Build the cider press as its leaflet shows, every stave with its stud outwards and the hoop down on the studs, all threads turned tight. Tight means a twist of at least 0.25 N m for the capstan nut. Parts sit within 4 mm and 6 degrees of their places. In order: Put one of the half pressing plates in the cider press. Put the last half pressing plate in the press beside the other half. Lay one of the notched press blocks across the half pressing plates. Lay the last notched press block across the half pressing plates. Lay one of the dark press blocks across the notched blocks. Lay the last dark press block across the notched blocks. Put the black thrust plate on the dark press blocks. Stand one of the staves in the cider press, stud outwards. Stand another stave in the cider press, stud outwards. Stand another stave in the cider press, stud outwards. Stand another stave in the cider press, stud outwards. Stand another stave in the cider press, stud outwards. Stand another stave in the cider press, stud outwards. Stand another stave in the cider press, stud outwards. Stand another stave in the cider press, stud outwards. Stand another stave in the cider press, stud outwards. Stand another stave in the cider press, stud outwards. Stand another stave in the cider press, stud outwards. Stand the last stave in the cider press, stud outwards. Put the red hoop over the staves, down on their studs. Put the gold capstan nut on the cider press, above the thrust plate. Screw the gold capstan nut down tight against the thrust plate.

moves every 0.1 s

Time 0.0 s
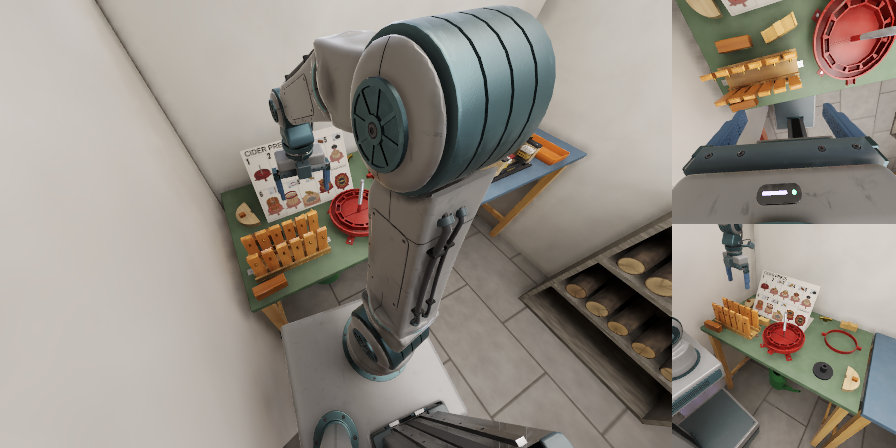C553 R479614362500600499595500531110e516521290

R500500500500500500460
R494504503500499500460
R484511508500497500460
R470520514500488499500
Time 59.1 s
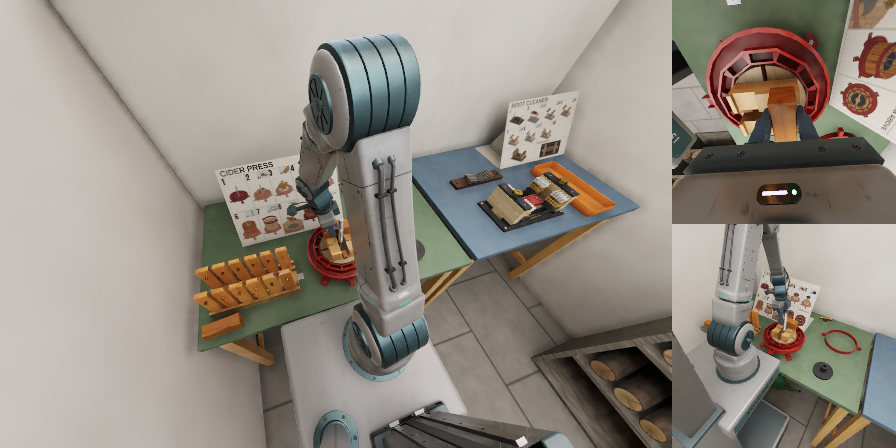C553 R496661362520598504470502595033e506530315

hold
R500501500
hold
R500501500500500500510
R500501500500500500507
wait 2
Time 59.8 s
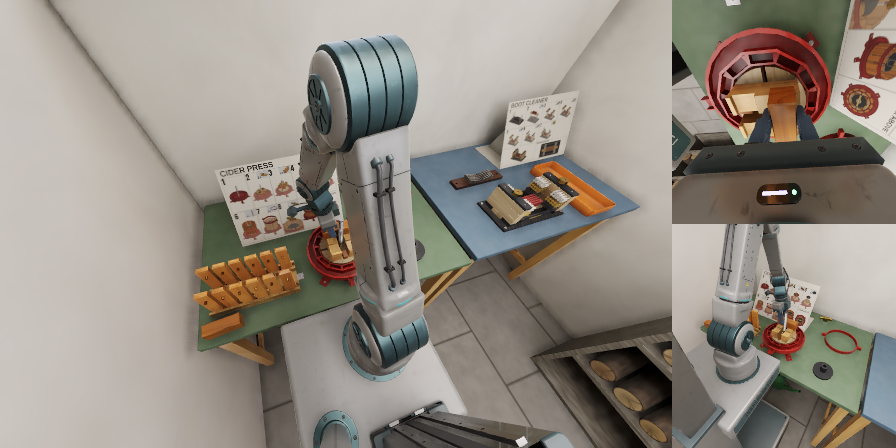C553 R496661362519598504470501595033e506530316

hold
hold
hold
hold
R500488500
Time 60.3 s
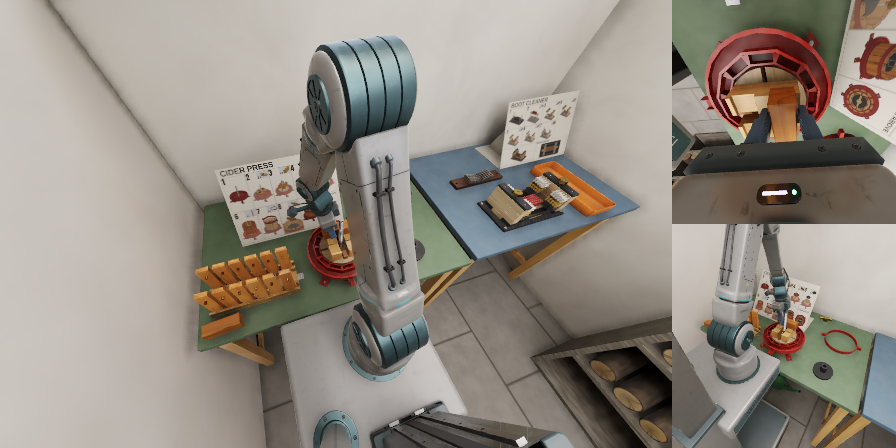C553 R496661362519598504470502595040e506530316

R499476498
R492468492
R483469484
R468476474500500501500
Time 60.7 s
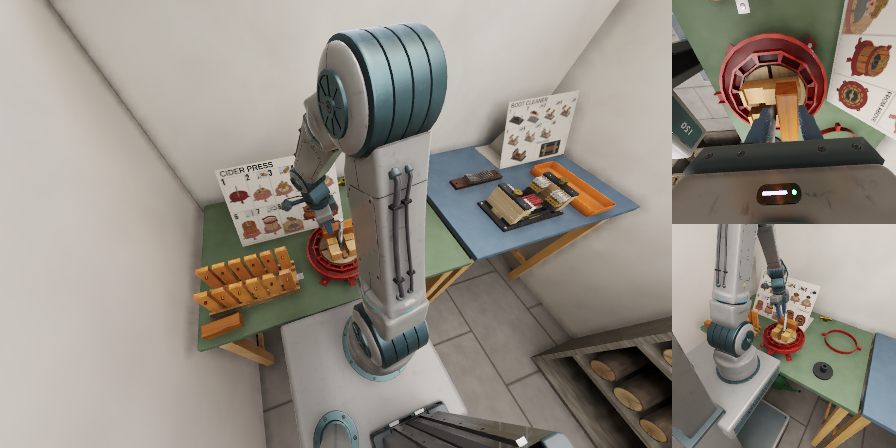C553 R493651359519598505470501595040e509526306

R458484464500499501539
R452490458500499502500
R450494457500499504500
R450496457500499505500
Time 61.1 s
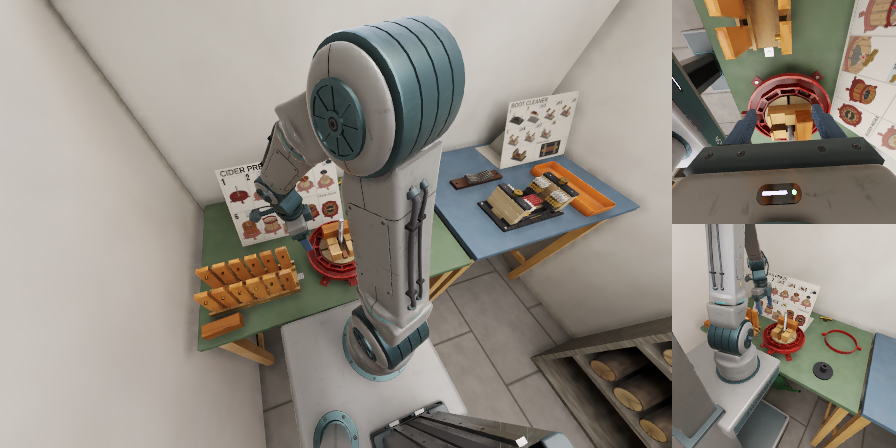C553 R475645344517598506469500595079e508524297

R450497457499499505500
R449498457499499505500
R449499457499498505500
R450500457500498505500
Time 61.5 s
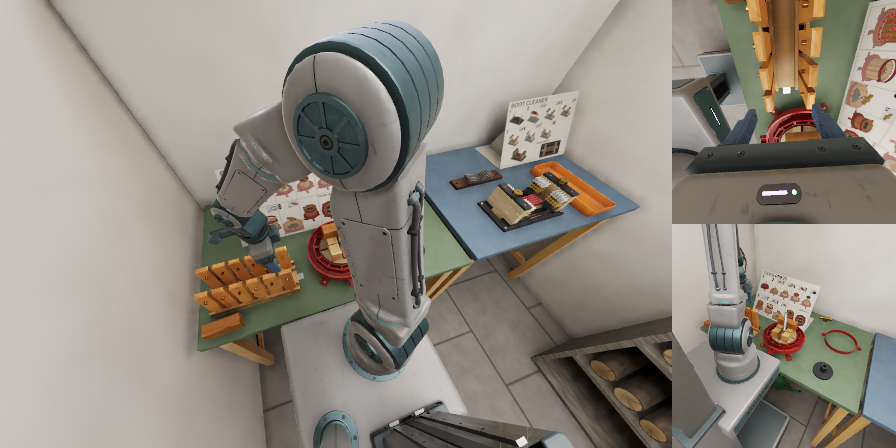C553 R454644326510599506467498594079e504524294

R450500457500499505500
R450501457500499505500
R449502457500498505500e474507496
R449503457500498505500e471508495
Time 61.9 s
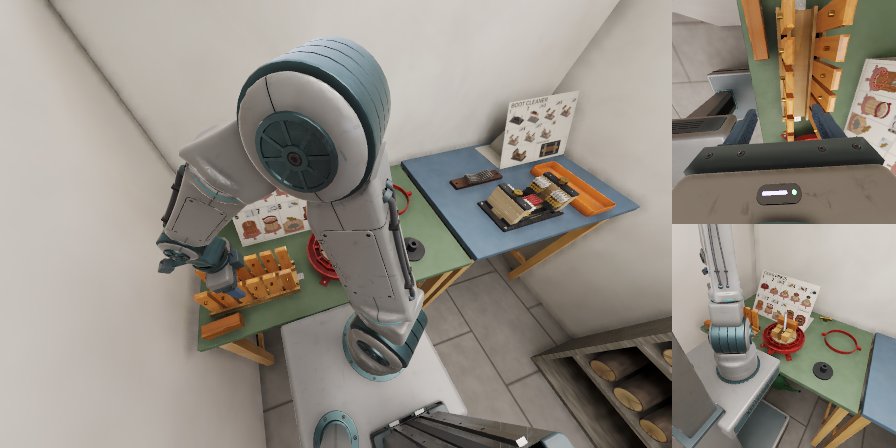C553 R434645309504600507466495594079e495526293

R450504457499499505500e469510495
R452511459499499504500
R455520462500499504500
R461535467
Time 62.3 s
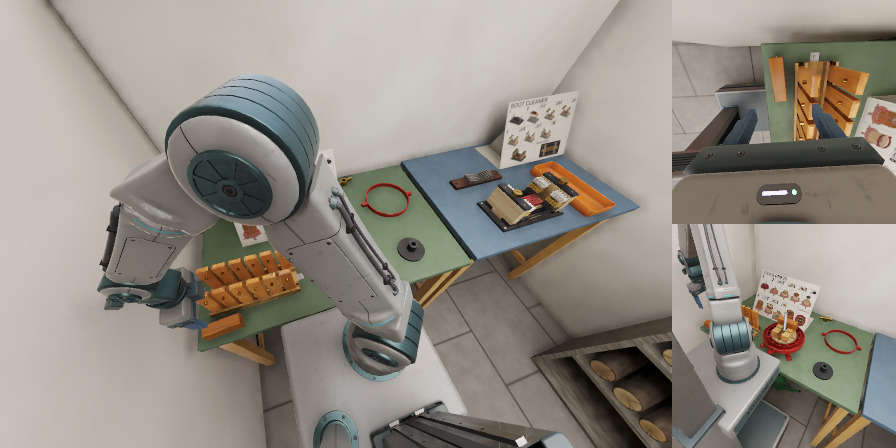C553 R414649292499600506464493593079e481532291

R469546474
R481554484
R490554493
R497543498
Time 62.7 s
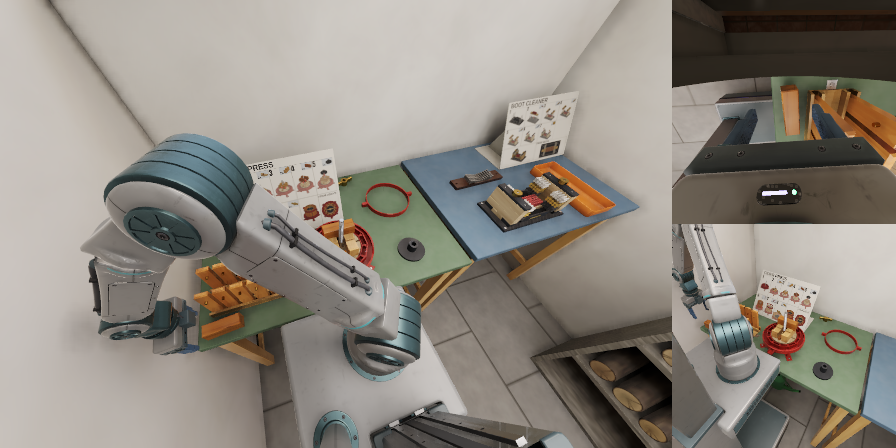C553 R405670284498600507465493593079e463544290

R500529500
R501514501
R501505501
hold
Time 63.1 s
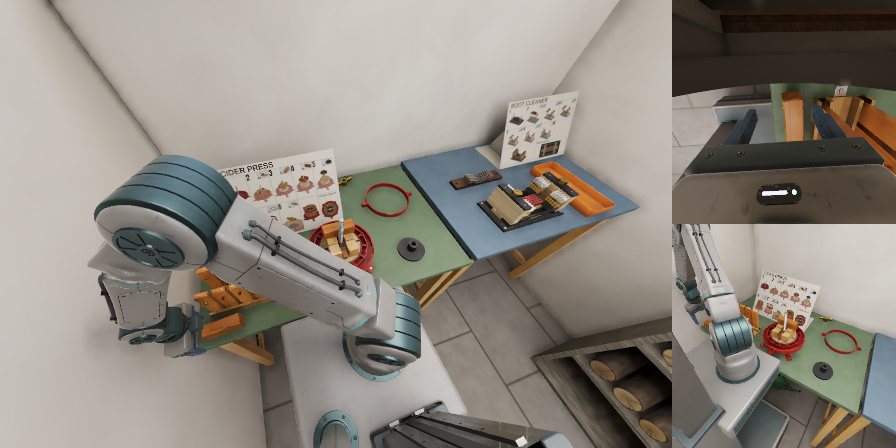C553 R405677284497600506465493593079e458548289

hold
R502508501500499500500
R503515502
R503518502
R501516502
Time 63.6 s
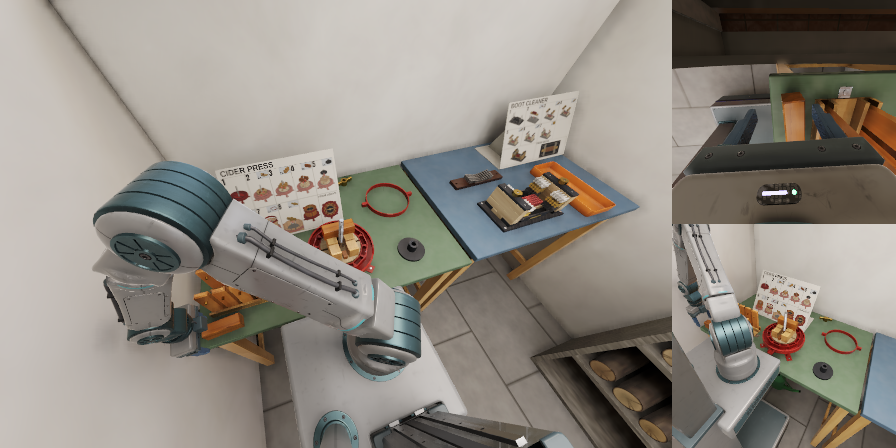C553 R406682285497600506464493593079e456550289

R500514501
R500512500
R500510500
R500507500
